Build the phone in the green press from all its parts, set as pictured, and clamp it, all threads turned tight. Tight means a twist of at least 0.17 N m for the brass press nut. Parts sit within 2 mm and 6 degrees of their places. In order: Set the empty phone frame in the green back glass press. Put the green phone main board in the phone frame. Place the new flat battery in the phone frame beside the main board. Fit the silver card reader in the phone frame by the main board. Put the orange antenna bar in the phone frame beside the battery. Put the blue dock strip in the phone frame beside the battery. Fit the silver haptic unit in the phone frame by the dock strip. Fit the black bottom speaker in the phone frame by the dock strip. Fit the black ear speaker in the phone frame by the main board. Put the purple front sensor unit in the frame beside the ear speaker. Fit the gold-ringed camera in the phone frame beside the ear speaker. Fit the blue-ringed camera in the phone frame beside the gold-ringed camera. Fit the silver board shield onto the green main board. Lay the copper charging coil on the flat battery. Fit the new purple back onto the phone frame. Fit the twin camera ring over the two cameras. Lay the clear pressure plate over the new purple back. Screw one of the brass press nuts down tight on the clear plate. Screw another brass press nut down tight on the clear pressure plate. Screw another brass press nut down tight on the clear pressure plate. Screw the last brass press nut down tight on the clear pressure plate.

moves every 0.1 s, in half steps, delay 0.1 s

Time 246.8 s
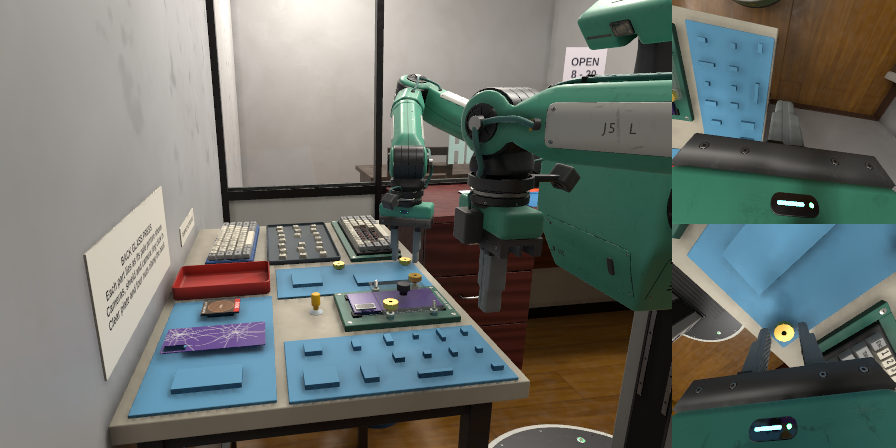C516 R536590492499600500406499535035e553503577 L545561374499600500516500401000e602507301

hold
hold
hold
hold
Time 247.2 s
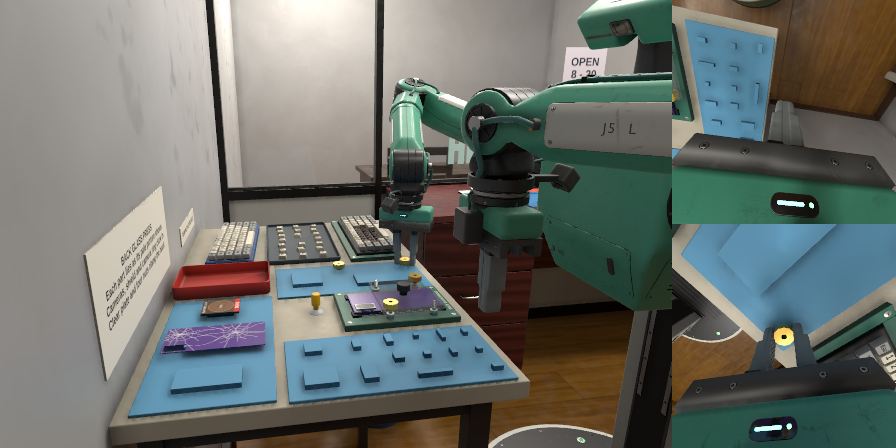C516 R536591492499600500406499535023e553504577 L545561374499600500516500401000e602507301

R502498499500500500496
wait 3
R500484500
R500466500
R502448501
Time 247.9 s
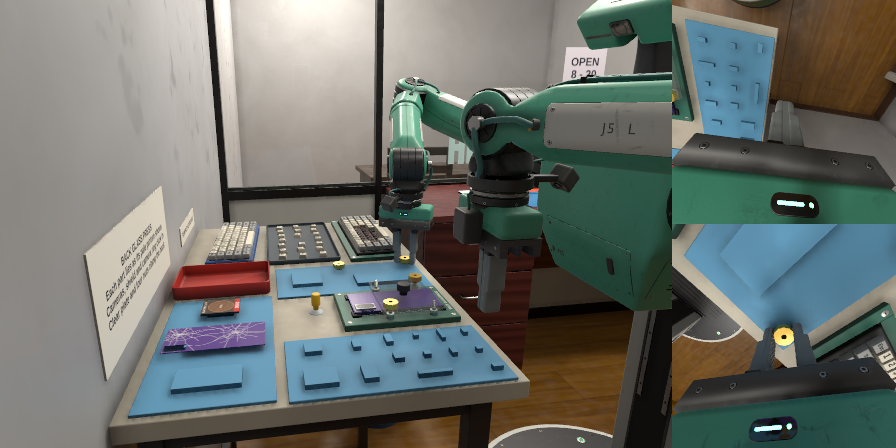C516 R536589492499600500406499535023e553503577 L545561374499600500516500401000e602507301

R504440501500498500500
R502448493500488500500
R502464483500472500500
R502480470500446500500e483486474
